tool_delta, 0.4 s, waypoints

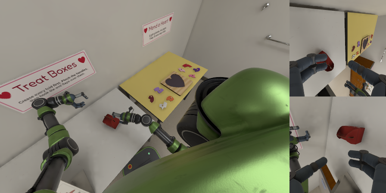R -204 675 266, -77 62 16, 60 79 -12, 46, tips 0 -32 129, 12 31 131, -12 31 131. L -459 645 401, 57 74 36, 63 -67 40, 45, tips 0 32 130, 12 -31 131, -12 -31 131. Base. Camera 1689, 0 82 57, 100 0 0

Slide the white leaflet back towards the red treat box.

R500464472500500500501t500500500i500500500m500500500 L500530467500500500501t500500500i500500500m500500500 B500500500
